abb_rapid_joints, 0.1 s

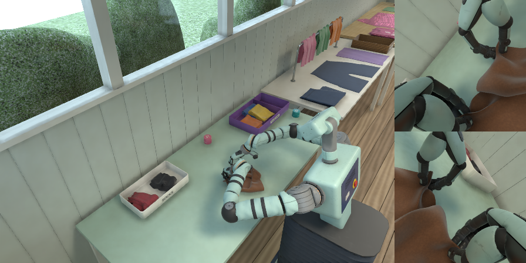R joints 79 36 -60 93 73 -70 50, 579 23 35, 4 4 -100, 72 69 5, 2, tips 14 34 103, 17 49 105, 3 49 105. L joints 69 57 -57 117 66 -91 95, 549 137 35, 5 -1 -100, -99 13 -5, 2, tips 14 -34 103, 17 -48 104, 3 -48 103. Torso joints 158. Base. Camera -134 1126 1267, 54 -59 -59, -76 -65 -5
T_ROB_R: MoveAbsJ [79.4,35.9,-60.4,92.9,73.4,-70.1,49.6], vmax, fine, tool0;
T_ROB_R: g_MoveTo 2.3;
T_ROB_R: Set_thumb [13.5,34.4,102.7];
T_ROB_R: Set_index [17.4,49.4,104.6];
T_ROB_R: Set_middle [3.4,49.2,104.7];
T_ROB_L: MoveAbsJ [69.0,57.2,-56.9,117.3,66.5,-91.3,94.6], vmax, fine, tool0;
T_ROB_L: g_MoveTo 1.8;
T_ROB_L: Set_thumb [13.6,-34.1,102.9];
T_ROB_L: Set_index [17.4,-48.5,104.5];
T_ROB_L: Set_middle [3.0,-48.4,103.3];
Set_torso [157.9];
Set_base [0.0,0.0,0.0];

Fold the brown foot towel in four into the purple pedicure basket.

T_ROB_R: MoveAbsJ [80.7,38.4,-59.6,96.3,75.2,-73.3,53.8], vmax, fine, tool0;
T_ROB_R: g_MoveTo 0.0;
T_ROB_R: Set_thumb [14.5,45.6,98.5];
T_ROB_R: Set_index [17.2,39.5,101.5];
T_ROB_R: Set_middle [3.6,45.4,103.4];
T_ROB_L: MoveAbsJ [71.3,58.1,-56.0,118.7,70.6,-94.2,96.3], vmax, fine, tool0;
T_ROB_L: g_MoveTo 0.5;
T_ROB_L: Set_thumb [14.1,-45.5,98.6];
T_ROB_L: Set_index [17.0,-39.4,101.4];
T_ROB_L: Set_middle [3.2,-46.2,102.4];
